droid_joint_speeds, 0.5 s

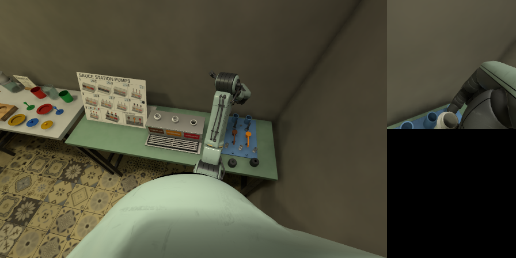R joints 23 28 109 -19 -101 40, 634 -281 252, 20 7 -98, 37 -93 1, 18, tips 19 30 148, 20 80 150, 8 54 76, -14 52 68. Torso joints 637. Base. Head -8 56. Camera 100 -10 845, 55 -8 -83, -14 -99 0

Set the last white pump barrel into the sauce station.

[-0.42, -0.18, 0.33, -0.20, -0.21, 0.13, 0.98, 0.000, 0.000, 0.000, 0.000, 0.000, 0.000, 0.000, 0.000, 0.000, 0.000, 0.000, 0.000, 0.000, 0.000, 0.000, 0.000, 0.00, 0.00]
